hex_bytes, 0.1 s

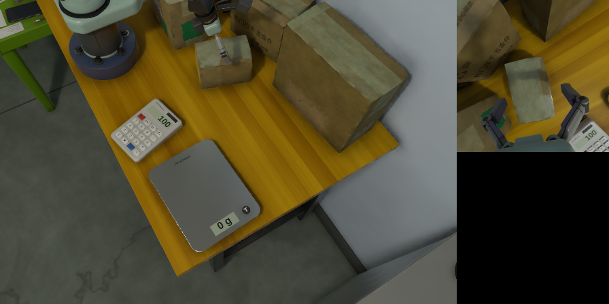R 2 697 606, 32 95 8, 23 0 -97, 92. Camera 808, 2 90 43, 100 -2 0

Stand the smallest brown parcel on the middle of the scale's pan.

8007F180C7F781381B000
